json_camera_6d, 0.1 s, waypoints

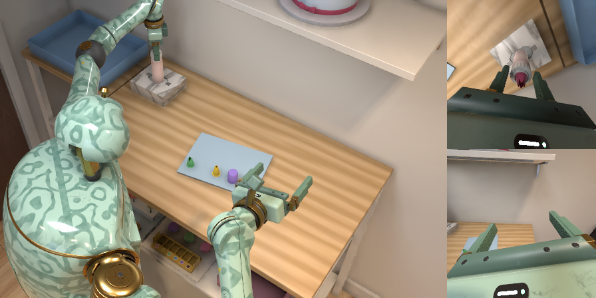R 129 58 1146, 56 -52 65, 82 22 -53, 110. L -243 -347 1894, -3 67 74, -17 -73 66, 50. Base. Camera 1345, 3 -67 -74
{"right": {"position": [0.129, 0.058, 1.146], "rotation": [-0.130, -0.823, -0.553, 0.821, 0.223, -0.526], "gripper": 0.110}, "left": {"position": [-0.243, -0.347, 1.894], "rotation": [-0.984, 0.110, -0.138, -0.174, -0.733, 0.657], "gripper": 0.050}, "base": [0.000, 0.000, 0.000]}

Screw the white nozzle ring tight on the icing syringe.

{"right": {"position": [0.129, 0.058, 1.145], "rotation": [-0.130, -0.823, -0.553, 0.821, 0.223, -0.526], "gripper": 0.110}, "left": {"position": [-0.243, -0.346, 1.893], "rotation": [-0.983, 0.117, -0.145, -0.184, -0.732, 0.657], "gripper": 0.050}, "base": [0.001, 0.000, 0.000]}
